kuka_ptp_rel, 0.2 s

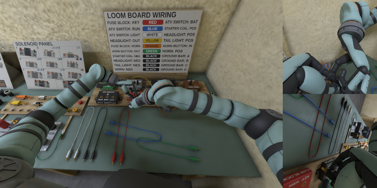R joints 72 24 -66 102 71 -61 -37, 446 130 116, 71 26 -66, -54 80 -27, 12, tips 14 22 90, 14 57 91, 5 36 61. L joints 38 48 -24 93 142 -82 -4, 446 138 136, -39 -56 -73, -48 80 -36, 0, tips 12 -30 105, 13 -49 107, 5 -38 53. Torso joints 278. Base. Head 14 43. Camera 120 21 545, 64 17 -74, 24 -97 -2

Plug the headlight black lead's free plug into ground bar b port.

R: PTP_REL {A1 -0.10, A2 0.22, A3 -0.01, A4 0.54, A5 -0.14, A6 -0.19, A7 0.38}
L: PTP_REL {A1 0.40, A2 0.33, A3 -0.15, A4 0.24, A5 -0.42, A6 0.24, A7 0.56}
L: GRIP(0.0)
